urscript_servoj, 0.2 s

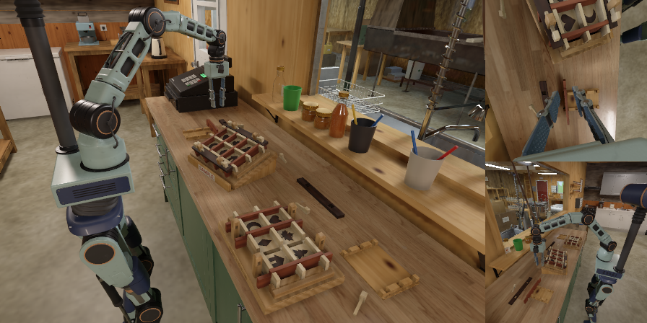R joints -37 40 -7 68 4 72 111, 535 322 205, 0 -1 -100, -99 -16 0, 32. Torso joints 443. Base. Camera 88 -966 650, 36 79 -49, 92 -40 2
servoj([-0.6392, 0.6970, -0.1208, 1.1948, 0.0749, 1.2575, 1.9334])
rq_move(195)
set_torso([0.443])
set_base([0.000, 0.000, 0.0000])

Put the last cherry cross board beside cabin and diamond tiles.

servoj([-0.6954, 0.8297, -0.1268, 1.0259, 0.0993, 1.2900, 2.0761])
